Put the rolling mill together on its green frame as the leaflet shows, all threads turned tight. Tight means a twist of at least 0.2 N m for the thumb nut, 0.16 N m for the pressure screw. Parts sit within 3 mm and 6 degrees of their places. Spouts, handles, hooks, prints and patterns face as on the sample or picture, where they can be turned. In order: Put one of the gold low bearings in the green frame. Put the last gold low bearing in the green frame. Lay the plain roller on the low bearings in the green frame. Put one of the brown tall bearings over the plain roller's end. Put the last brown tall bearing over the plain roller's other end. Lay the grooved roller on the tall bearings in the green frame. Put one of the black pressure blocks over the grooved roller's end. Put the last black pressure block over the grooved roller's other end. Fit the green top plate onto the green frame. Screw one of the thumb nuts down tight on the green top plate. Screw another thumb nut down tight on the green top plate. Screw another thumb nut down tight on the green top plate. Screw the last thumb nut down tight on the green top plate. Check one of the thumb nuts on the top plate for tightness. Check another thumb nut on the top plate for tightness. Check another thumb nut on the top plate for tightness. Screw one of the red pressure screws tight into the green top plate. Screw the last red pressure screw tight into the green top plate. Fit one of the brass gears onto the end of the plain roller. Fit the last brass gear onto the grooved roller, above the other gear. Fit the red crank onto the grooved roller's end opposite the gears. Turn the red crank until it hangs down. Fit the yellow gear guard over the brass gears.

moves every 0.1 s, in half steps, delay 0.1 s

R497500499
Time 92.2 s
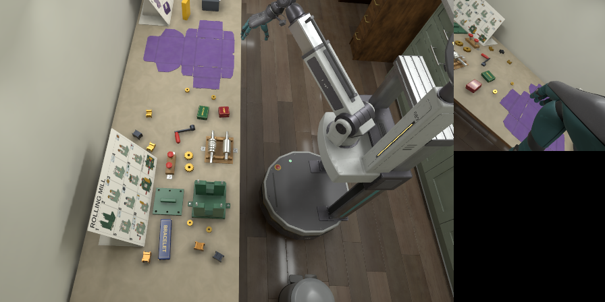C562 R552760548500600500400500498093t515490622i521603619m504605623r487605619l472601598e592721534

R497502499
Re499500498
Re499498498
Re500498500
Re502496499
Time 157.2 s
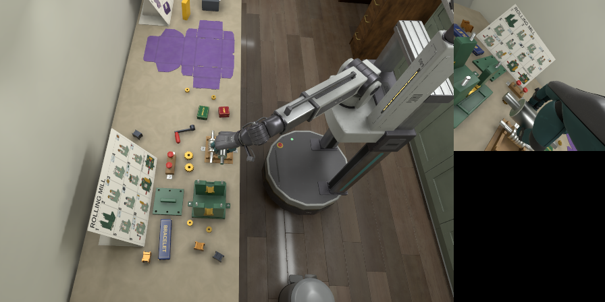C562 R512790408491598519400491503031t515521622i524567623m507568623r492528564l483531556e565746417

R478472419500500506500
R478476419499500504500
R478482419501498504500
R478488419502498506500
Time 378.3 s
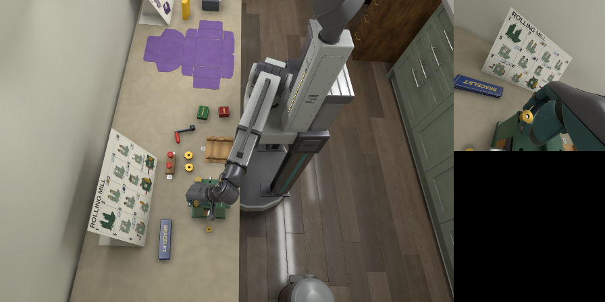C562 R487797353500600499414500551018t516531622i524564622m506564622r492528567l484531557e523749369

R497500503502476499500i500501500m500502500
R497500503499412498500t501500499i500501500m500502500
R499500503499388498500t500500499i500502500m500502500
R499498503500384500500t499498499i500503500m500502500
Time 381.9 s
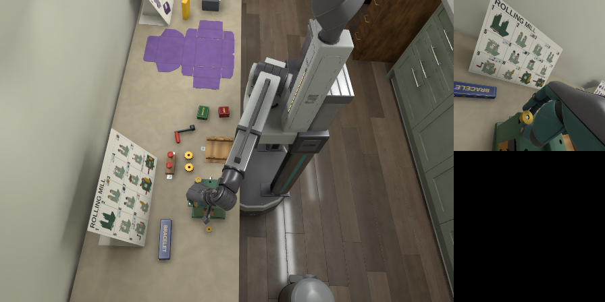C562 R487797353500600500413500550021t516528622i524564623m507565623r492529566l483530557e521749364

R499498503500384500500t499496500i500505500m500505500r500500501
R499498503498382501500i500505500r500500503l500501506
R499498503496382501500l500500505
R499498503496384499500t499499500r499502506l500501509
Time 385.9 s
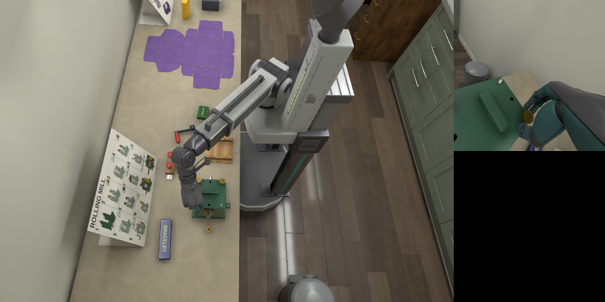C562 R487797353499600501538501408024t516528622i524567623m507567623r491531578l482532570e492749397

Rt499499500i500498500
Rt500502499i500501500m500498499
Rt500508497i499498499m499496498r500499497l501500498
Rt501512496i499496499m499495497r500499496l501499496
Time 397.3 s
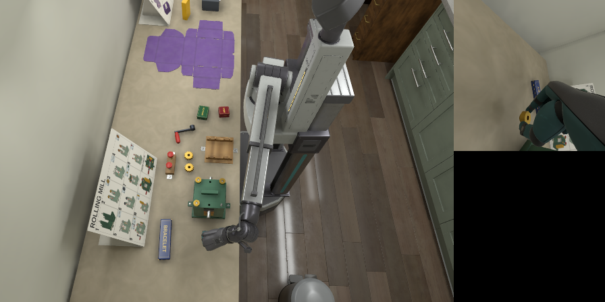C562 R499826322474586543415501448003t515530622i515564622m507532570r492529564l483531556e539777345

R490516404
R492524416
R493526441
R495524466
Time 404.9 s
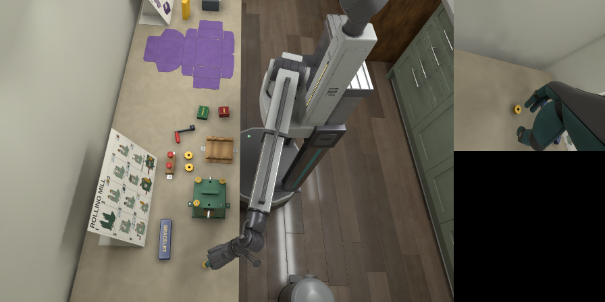C562 R508819303485596522416500445038t515521622i524574623m506574623r491532579l481532571e544768334

R480504498492498494500
R467510496486498490500
R460514494481498487500
R456520493479498486500
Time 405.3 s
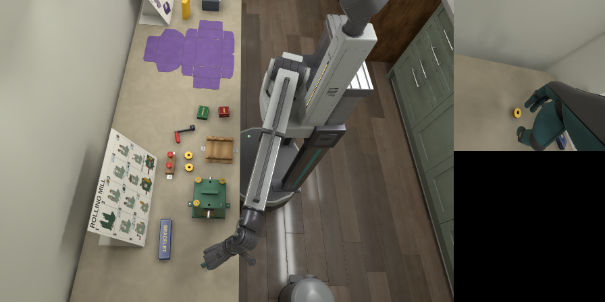C562 R504821301490598516417501444038t515521622i524574623m506574623r491532579l481532571e539769336

R460522494479496486500
R472520499482496489500
R484516501487498492500
R492508501
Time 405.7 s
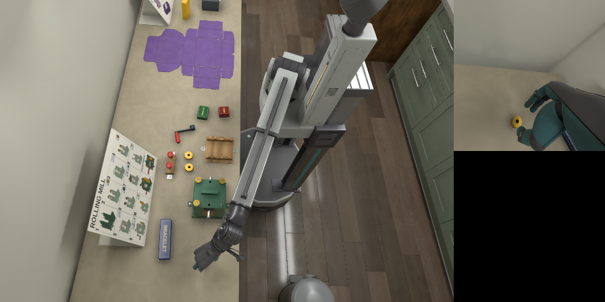C562 R498826300499600502418500442038t515521622i524574623m506574623r491532579l481532571e529773341

hold
hold
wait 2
R497506503
R497514503
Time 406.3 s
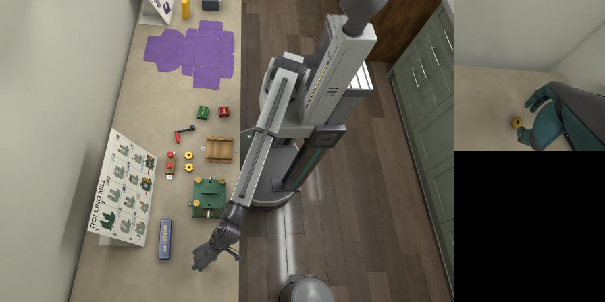C562 R497826300500600500418500442038t515521622i524574623m506574623r491532579l481532571e527774342

R497524503
R499532503t500502500i500499500m500497500
R499534503t500505500i500496500m500496500
R499530503t500504500
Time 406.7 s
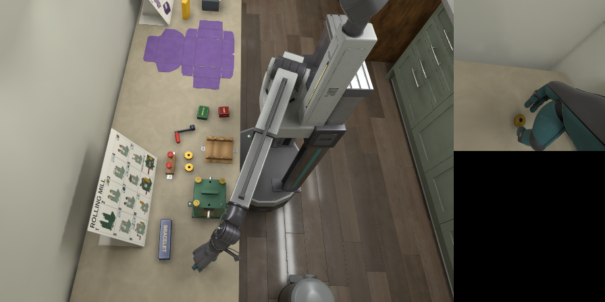C562 R497831300500600500418500442037t515521622i524574623m506573623r491532579l481532571e527778342

R499520503i500499500m500498499r500499499l501500500
R499512503t500507499i500497500m500495499r500499497l501500498
Rt499500500i500501500m500499500r500500499l501500500
Rt500504499i500497500m500498500r500500499l501500500
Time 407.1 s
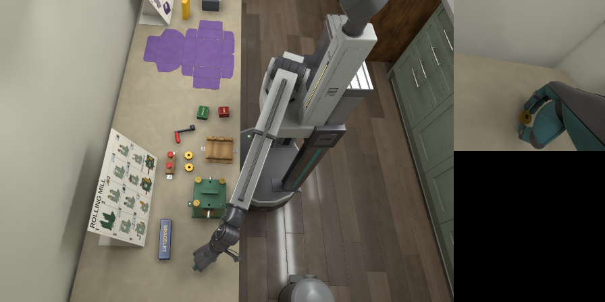C562 R497836300500600500418500442028t515526622i524570623m506569622r491531578l482532570e527782342

R496498501t500499500i500499500r500500501l500500501
Rt500503500i500496500m500496500
Ri500495500m500496500
Rt500503500m500496500
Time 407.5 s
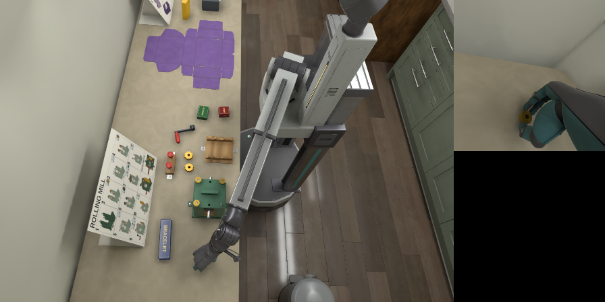C562 R497836300500600500418500442022t515529621i524567623m506565623r491531578l481532570e527783342

Rt500498500i500495499m500501500
Ri500495499m500501500
Rt500505499i500499500m500497499r500500499l501500500
Rt501512497i499498500m500494498r500499496l502500497
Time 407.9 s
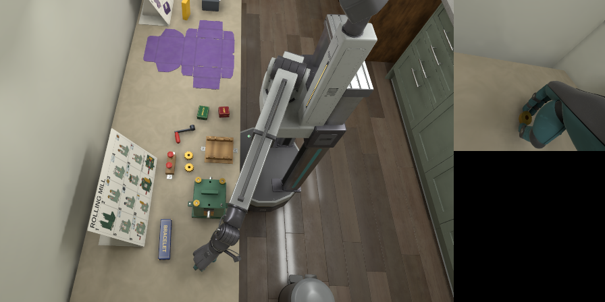C562 R497836300500600500418500442022t515527622i524562622m506565623r491531578l481532570e527783342

R499496503t501509498i499500500m500496499l502499496
R499490503t501506498i499498499r500499496
R498482501t501507498i500496499m500496499r500499496l501499496
R498476501t501508498i500495499m500495498r500499496l502500496
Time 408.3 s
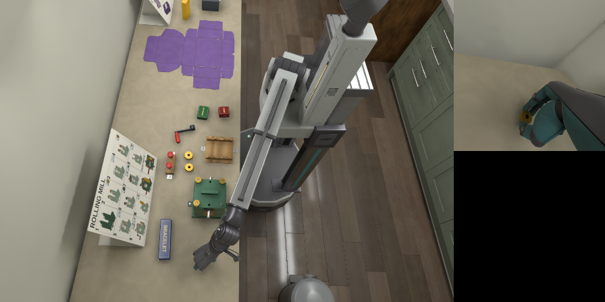C562 R497835300500600500418500442019t515530621i523564623m506564623r491530575l483531566e527782342

R499476503r500499496l502500496
R499482503t501509498m500494498r500499496l501500496
Rr500499496l500500497
Rt501510497r500499496l500500497
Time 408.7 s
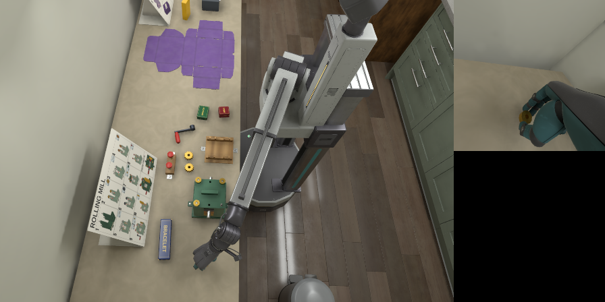C562 R497831300500600500418500442018t515530622i524563623m506564623r492529570l484531561e527778342

Ri499495499r500499496
Rr500500496l500500498
R499488503500494500500t500510497
R499476503500488500500t500511497m499494498r500500497
R498458507500478500500r500500497
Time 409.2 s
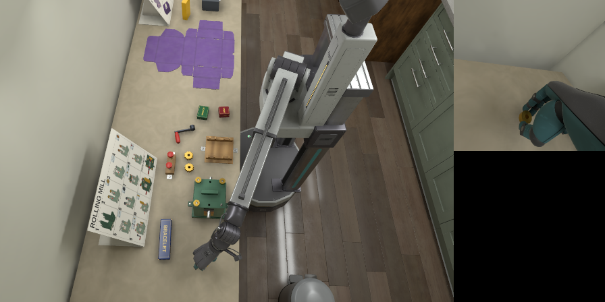C562 R497831300500600500419500441018t515530622i524563623m507564623r492528566l483531557e527777343

R499444511500470500500m500493498
R501434516500464500500t501511496i499494499m500493497r500501498
R502432520500462500500
R505436528499462498500t502512496
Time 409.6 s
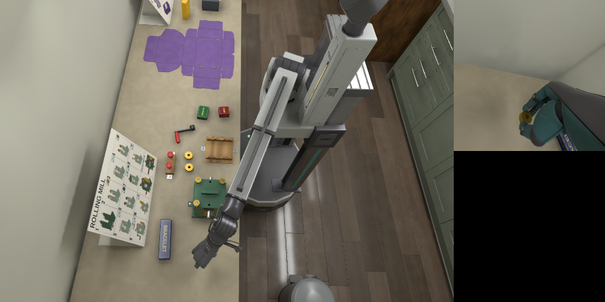C562 R498820302500600501433500426018t515531622i524563623m506564623r492528564l483531557e524768348

R507440535499462498500
R510442543498462501500
R510448549500462500500
R511454553499462498500
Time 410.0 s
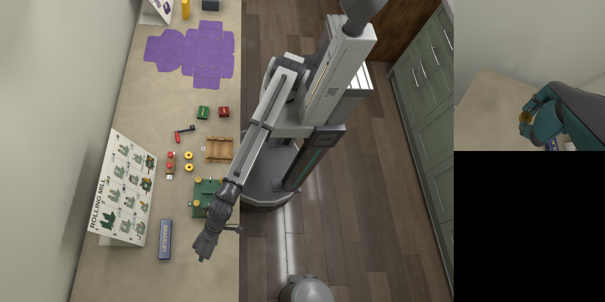C562 R500807308499600500456500410018t515530622i524563623m506563622r492529564l483531557e520757358

R512458555499462498500
R513462559500462500500
R514466561502462499500
R514468563502462499500
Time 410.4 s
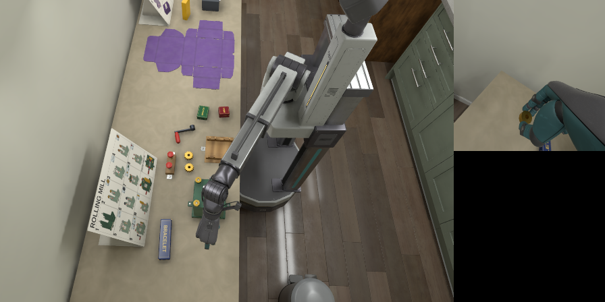C562 R503798320499600500483499401018t516530622i524563623m506563622r492529564l483531557e517750370

R515470565501460497500
R514474567501460497500
R514476567500462500500
R516480566500462500500
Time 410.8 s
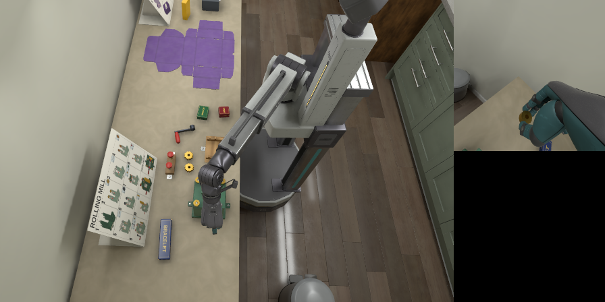C562 R507792333500600500512500401018t516530622i524563623m506563622r492529564l483531557e514744381

R516486566502462499500
R514496563502464499500
R512504557502466499500
R507512542501474497500
